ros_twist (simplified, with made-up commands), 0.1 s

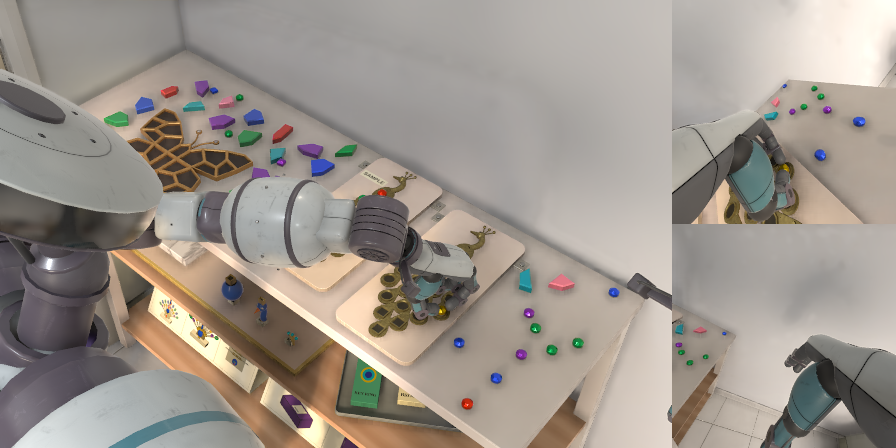R 717 -381 264, 0 0 -100, 100 0 0, 119, tips 21 -14 152, 30 130 154, 6 130 155. L 704 44 18, 0 -1 -100, -97 24 0, 4, tips 24 -40 133, 27 -72 135, 9 -56 78. Base. Camera 2 -543 1083, 45 56 -69, 77 -64 -1

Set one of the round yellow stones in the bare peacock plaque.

right_twist: {linear: {x: 0.000, y: 0.000, z: 0.000}, angular: {x: 0.00, y: 0.00, z: 0.00}}
right_gripper: {position: 0.119}
right_thumb: {thumb_x: 0.000, thumb_y: 0.000, thumb_z: 0.000}
right_index: {index_x: 0.000, index_y: 0.000, index_z: 0.000}
right_middle: {middle_x: 0.000, middle_y: 0.000, middle_z: 0.000}
left_twist: {linear: {x: -0.003, y: 0.003, z: 0.070}, angular: {x: 0.00, y: 0.00, z: 0.00}}
left_gripper: {position: 0.001}
left_thumb: {thumb_x: -0.005, thumb_y: 0.041, thumb_z: 0.015}
left_index: {index_x: -0.005, index_y: -0.039, index_z: 0.015}
left_middle: {middle_x: 0.000, middle_y: 0.000, middle_z: 0.000}
cmd_vel: {linear: {x: 0.000, y: 0.000}, angular: {z: 0.00}}
